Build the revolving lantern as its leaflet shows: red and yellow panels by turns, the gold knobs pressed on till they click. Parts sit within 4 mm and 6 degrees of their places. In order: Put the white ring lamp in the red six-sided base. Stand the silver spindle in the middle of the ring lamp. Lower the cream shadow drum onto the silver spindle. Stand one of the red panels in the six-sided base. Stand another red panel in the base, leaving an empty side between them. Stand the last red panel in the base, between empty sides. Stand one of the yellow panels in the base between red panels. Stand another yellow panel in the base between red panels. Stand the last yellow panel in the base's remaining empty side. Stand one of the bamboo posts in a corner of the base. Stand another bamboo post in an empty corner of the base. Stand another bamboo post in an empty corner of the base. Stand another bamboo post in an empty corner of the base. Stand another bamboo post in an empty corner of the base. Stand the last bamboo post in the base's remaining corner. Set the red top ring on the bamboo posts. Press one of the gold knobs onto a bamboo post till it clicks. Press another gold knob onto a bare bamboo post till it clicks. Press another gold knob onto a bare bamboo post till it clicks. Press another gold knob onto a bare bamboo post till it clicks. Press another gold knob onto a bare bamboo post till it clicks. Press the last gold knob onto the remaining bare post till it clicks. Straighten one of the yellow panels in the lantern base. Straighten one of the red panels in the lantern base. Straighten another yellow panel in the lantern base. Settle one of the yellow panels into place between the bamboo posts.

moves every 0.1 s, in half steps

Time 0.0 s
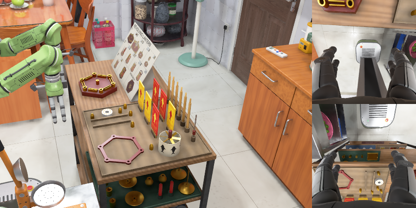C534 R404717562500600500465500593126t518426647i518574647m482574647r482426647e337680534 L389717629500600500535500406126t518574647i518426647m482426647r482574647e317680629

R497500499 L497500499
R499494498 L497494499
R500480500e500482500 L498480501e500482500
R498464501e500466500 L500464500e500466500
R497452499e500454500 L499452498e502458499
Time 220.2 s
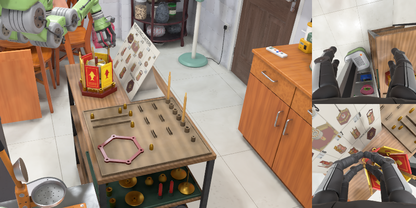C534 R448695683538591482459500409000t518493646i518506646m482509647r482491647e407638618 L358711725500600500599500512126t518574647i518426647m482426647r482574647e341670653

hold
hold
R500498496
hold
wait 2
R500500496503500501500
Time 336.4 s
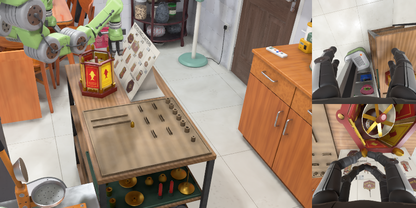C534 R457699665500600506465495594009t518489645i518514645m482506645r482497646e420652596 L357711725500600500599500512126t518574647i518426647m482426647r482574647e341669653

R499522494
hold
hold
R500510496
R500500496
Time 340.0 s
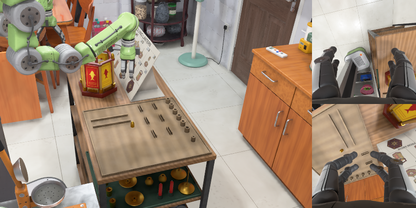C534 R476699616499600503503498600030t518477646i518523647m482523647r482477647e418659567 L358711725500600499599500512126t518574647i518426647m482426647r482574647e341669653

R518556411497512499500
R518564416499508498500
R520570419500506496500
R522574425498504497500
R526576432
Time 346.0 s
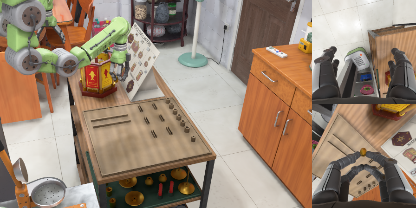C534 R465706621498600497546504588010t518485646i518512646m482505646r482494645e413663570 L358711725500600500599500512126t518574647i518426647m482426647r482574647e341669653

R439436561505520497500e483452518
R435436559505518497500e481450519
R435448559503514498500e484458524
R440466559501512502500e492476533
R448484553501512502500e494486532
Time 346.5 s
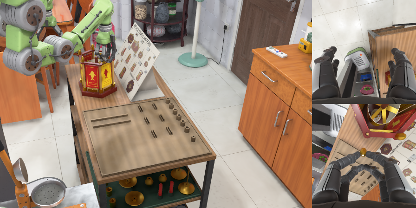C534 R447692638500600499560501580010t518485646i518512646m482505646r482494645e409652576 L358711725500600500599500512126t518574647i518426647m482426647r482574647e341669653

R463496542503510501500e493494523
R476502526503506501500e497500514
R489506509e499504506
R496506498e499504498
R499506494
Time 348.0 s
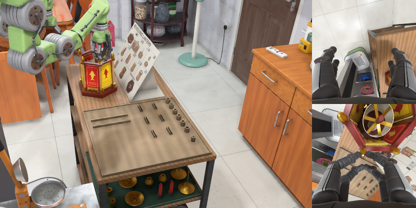C534 R443695645499600498564502577010t518485646i518512646m482505646r482494645e408652579 L358711725500600500599500512126t518574647i518426647m482426647r482574647e341669653

R501518497
R501510497
R498504497
hold
hold
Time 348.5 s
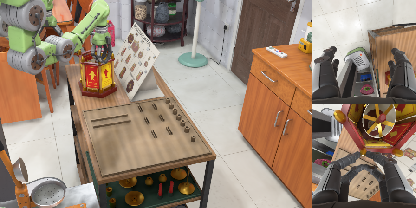C534 R442698645499600498564502577010t518485646i518512646m482505646r482494645e408654579 L358711725500600500599500512126t518574647i518426647m482426647r482574647e341669653

hold
hold
R501502497t500521489i500470483m500472482r500528482
R501506497t500531481i500458470m500460468r500540469
R500510496t501532481i500458469m500460467r500540468
R499516494i500457469m500460467r500540468
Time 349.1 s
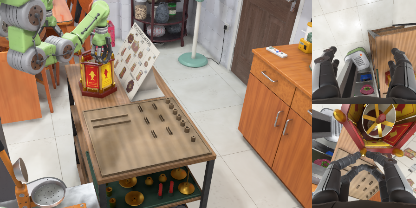C534 R443699645499600499564501577008t518487645i518511645m482504645r482495645e408655579 L358711725500600500599500512126t518574647i518426647m482426647r482574647e341669653

R499520494t500530482
R499524494
hold
hold
hold
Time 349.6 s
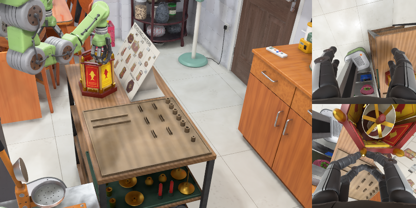C534 R442699645499600500564501577008t518487645i518511645m482504645r482495645e408655579 L357711725500600500599500512126t518574647i518426647m482426647r482574647e341669653

R500512493
R499502494
R500494496
R500488496
R498486497499500498500
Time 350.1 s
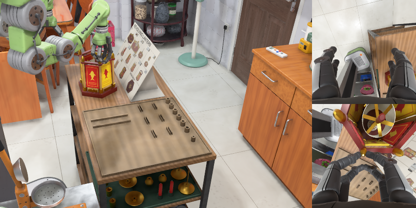C534 R443698645499600498564502577008t518487645i518511646m482504645r482495645e408654579 L358711726500600499599500512126t518574647i518426647m482426647r482574647e341669653

hold
R498494497
hold
hold
hold
R500504496t500525486i500463476m500466475r500534475
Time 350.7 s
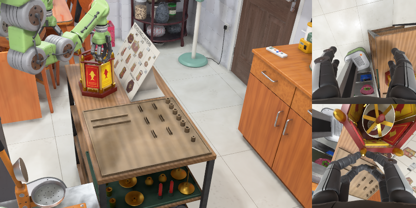C534 R443697645499600498564502577008t518487645i518511646m482504645r482495645e408654580 L358711726500600500599500512126t518574647i518426647m482426647r482574647e341669653

R500510496t500520491i500470483m500472483r500528483
R498508497t501516493i500475487m500477486r500523487
R498502497t501514494i500478489m500480489r500520489
Rt500513495i500481492m500482491r500518491
Rt500512495i500483493m500484492r500516492
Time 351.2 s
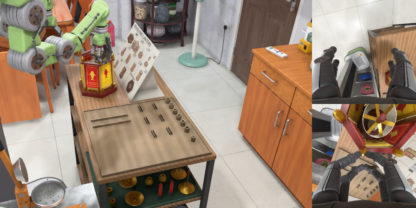C534 R442698645499600498564502577010t518486646i518511646m482505646r482495645e408655579 L358711725500600500599500512126t518574647i518426647m482426647r482574647e341669653

Rt500509497i500488495m500488495r500512495
R501498497t500503499i500495498m500496498r500504498
R501494497t500500499i500500499m500500499r500500499
R500480496t500499499i500501499m500501499r500499499
R498464497500498500500t500499500i500501500m500501500r500499500
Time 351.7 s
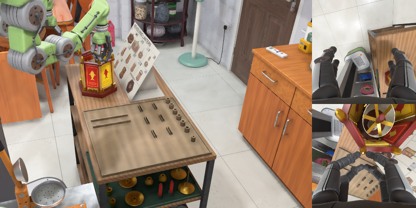C534 R443697645499600498564502577011t519485646i518512646m482507646r482493646e408653579 L358711725500600500599500512126t518574647i518426647m482426647r482574647e341669653

R500462500501490502500t500495500i500505500m500506500r500494500
R501468502500480504500t500490501i500511501m500515501r500485501
R503476505499472503500t500490501i500511501m500516501r500484501
R503482508501466502500t500495501
R503488508502464503500t500499500i500504500m500506500r500494500
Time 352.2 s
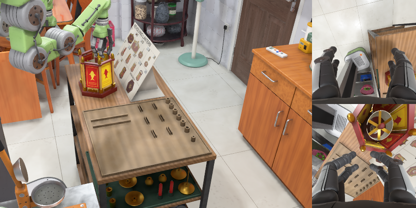C534 R443689647497600498543503590033t519474647i518523647m482523647r482477647e410647582 L358711725500600500599500512126t518574647i518426647m482426647r482574647e341669653

R503492508502462503500i500502500m500503500
R503494508503462501500e504482507
R501494506503464501500
R501494506503464501500
R503498508504462500500
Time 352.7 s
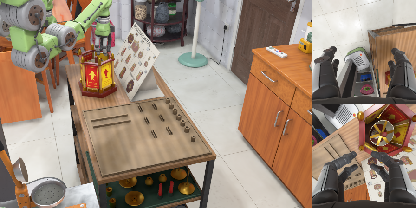C534 R444688650496600499510501600034t519475647i518525647m482525647r482475646e411643583 L358711725500600500599500512126t518574647i518426647m482426647r482574647e341669653

R503498508504462500500
R503498508504464500500
R503500508503464501500
R501504506503462501500
R501504509502462499500
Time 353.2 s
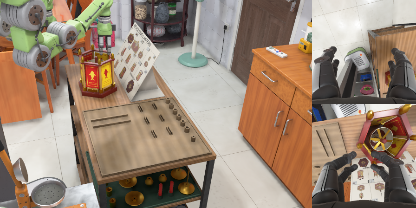C534 R445688653496600500474499597034t519475647i518525647m482525647r482475646e411642585 L358711725500600500599500512126t518574647i518426647m482426647r482574647e341669653

R501506509502464499500
R500508507500464500500
R500510507498462501500
R500512507498462501500
R500514507497464502500
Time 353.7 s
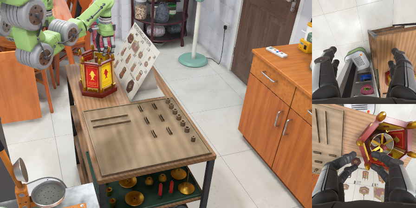C534 R445691655496600497443500582034t519475647i518525647m482525647r482475646e412640588 L358711725500600500599500512126t518574647i518426647m482426647r482574647e341669653

R499520506496466505500
R499526506496466505500
R499536503497474502500
R500542500497482502500
R498544497498490501500
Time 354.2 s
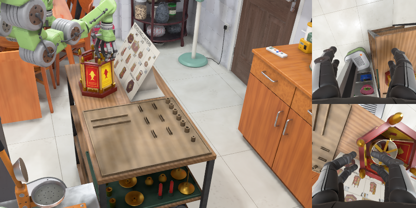C534 R445701657493599491424500565034t519475647i518525647m482525647r482475646e414641593 L358711725500600500599500512126t518574647i518426647m482426647r482574647e341669653

R498546497
R500546496
R500540496
R500524496
hold
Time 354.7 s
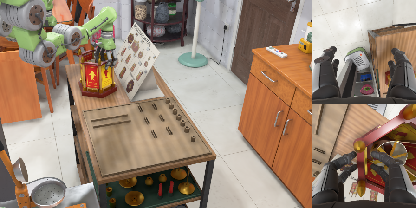C534 R445710657493599491424501565034t519475647i518525647m482525647r482475646e414647593 L358711725500600500599500512126t518574647i518426647m482426647r482574647e341669653

hold
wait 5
Rt500505500i500495500m500495500r500505500
hold
Rt500505500i500495500m500495500
Rt500505500i500495500m500495500r500505500
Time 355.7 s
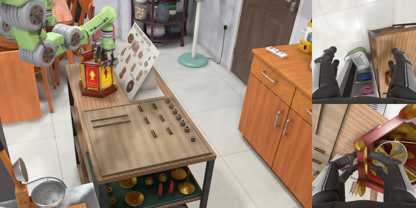C534 R445710657494599492424501565025t519480646i518520647m482520647r482480646e414647593 L358711725500600500599500512126t518574647i518426647m482426647r482574647e341669653

Rt500505500i500495500m500495500r500504500
Rt500505500i500495500m500495500r500505500
Rt500505500i500495500m500494500r500505500
Rt500505500i500495500m500494500r500505500
Rt500505500i500495500m500494500r500505500
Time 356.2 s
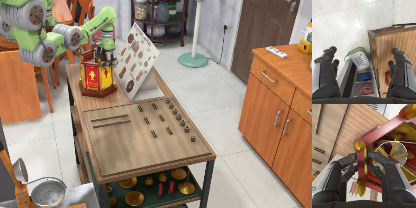C534 R445710657494599492424501565010t519488647i518513647m482513647r482486646e414647593 L358711725500600500599500512126t518574647i518426647m482426647r482574647e341669653

Rt500505500i500495500m500494500r500505500
Rt500505500i500495500m500494500r500505500
Rt499500500i500495500m500497500r500505500
R500498496t500501499i500498499r500501499
Rt500505498i500493497m500492496r500506497
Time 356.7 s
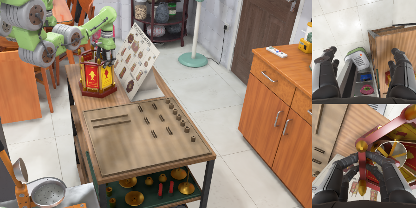C534 R445710657494599492424501565003t518490647i518509648m482509648r482490647e414647592 L358711725500600500599500512126t518574647i518426647m482426647r482574647e341669653

Rt500510496i500490495m500487494r500511495
R499498498t500511496i500487494m500485493r500514494
Rt500510495
Ri500487494
R501498494
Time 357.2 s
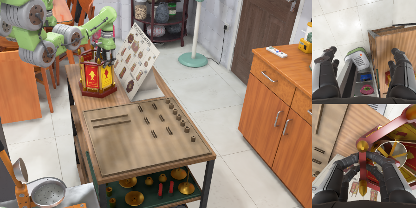C534 R445710657494599492424501565000t518492646i518508647m482508647r482492646e414647593 L358711725500600500599500512126t518574647i518426647m482426647r482574647e341669653

R505496492t500509496
R506496491
R505496492501500502500
hold
R500498496
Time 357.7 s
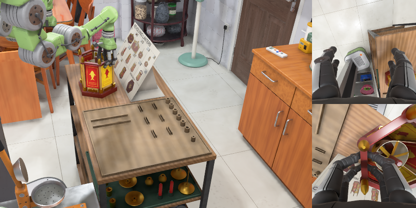C534 R446710656493599492424500565000t518492646i518508647m482508647r482492646e415647592 L358711725500600500599500512126t518574647i518426647m482426647r482574647e341669653

hold
hold
R500498496500508500500
R500498496500516500500
R501502497500522500500
R501504497500524500500
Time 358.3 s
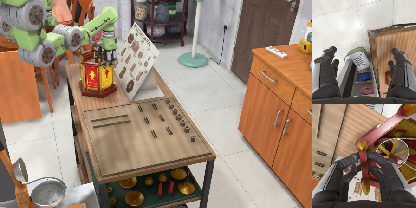C534 R446710656492599493431500572000t518491647i518507646m482509647r482493646e415647592 L358711725500600500599500512126t518574647i518426647m482426647r482574647e341669653

R500504496500518500500i500490495r500509495
hold
Ri500492496m500482492r500507497
hold
Rt501509496i500494497m500486494r500505498
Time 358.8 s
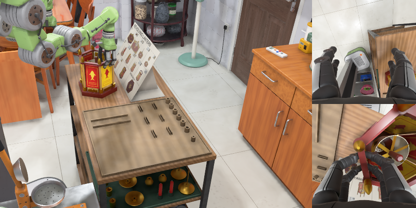C534 R446710656492599494436500577000t518490647i518506646m482511648r482494645e415648591 L358711725500600500599500512126t518574647i518426647m482426647r482574647e341669653

Rt500503499i500498499m500495498r500502499
Rt500499500i500501500m500501500r500500499
Rt500499500i500501500m500501500r500499500
Rt500498500i500502500m500501500r500498500
Rt500498500i500502500m500502500r500497500
Rt500495499i500507500m500506499r500494500
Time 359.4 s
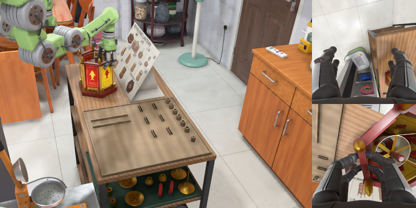C534 R446710656491599493436500577006t518487647i518508646m482513648r482492645e415648591 L358711725500600500599500512126t518574647i518426647m482426647r482574647e341669653

Rt500491499i500512500m500509499r500488501
Rt500493499m500507499
Rr500492501
hold
hold
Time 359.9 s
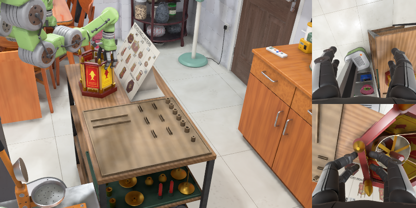C534 R446710656491599493437500577026t518479646i518520646m482522647r482480646e415648591 L358711725500600500599500512126t518574647i518426647m482426647r482574647e341669653

hold
hold
R499496498502490499500t501496500i500505500m500503499r500495500
R499494498502480499500
R498494497500478500500m500503500
R498490497500478500500
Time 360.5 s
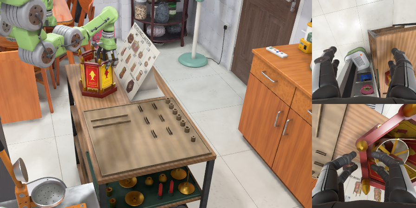C534 R446710656492599493428499570034t519475646i518525646m482524646r482475646e414647591 L358711725500600500599500512126t518574647i518426647m482426647r482574647e341669653

R500476496500486500500
R501462497
R499450498500502500500
R497444495499506498500
R493448493498516501500
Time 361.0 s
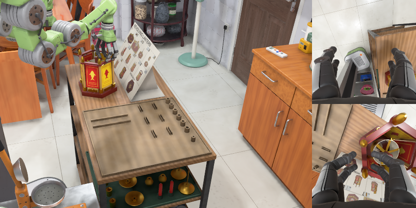C534 R446699656494600493425500567035t519475646i518525646m482525647r482475647e414642591 L358711725500600499599500512126t518574647i518426647m482426647r482574647e341669653

R490456492498528501500
R486462490498534501500
R481464488497536502500
R475468487497538502500
R473474486498538501500
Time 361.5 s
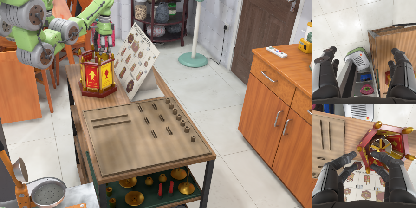C534 R441688653490599494453501588035t519475646i518525646m482525647r482475647e413639589 L358711725500600499599500512126t518574647i518426647m482426647r482574647e341669653

R470484486497536499500
R467492485497536499500
R470500486500538500500
R471506487502538499500
R473514491502536499500e487524482
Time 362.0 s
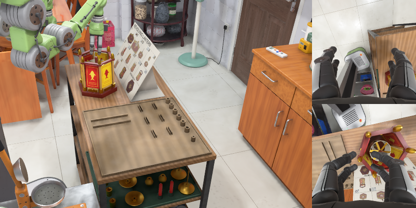C534 R433687651490599497482501598035t519475646i518525646m482525647r482475647e408644584 L358711725500600499599500512126t518574647i518426647m482426647r482574647e341669653

R474522493500536500500
R480530494501536502500
R482536497503534501500
R488542500502528499500
R494546499502520499500
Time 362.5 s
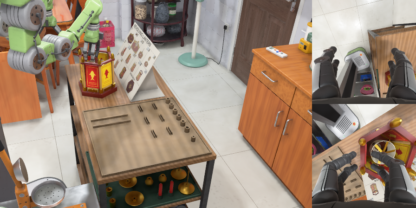C534 R428698651490599501516500599035t519475646i518525646m482525647r482475647e405653581 L358711725500600500599500512126t518574647i518426647m482426647r482574647e341669653

R498548497
R500548496
R499546498
R499540498
R500522496
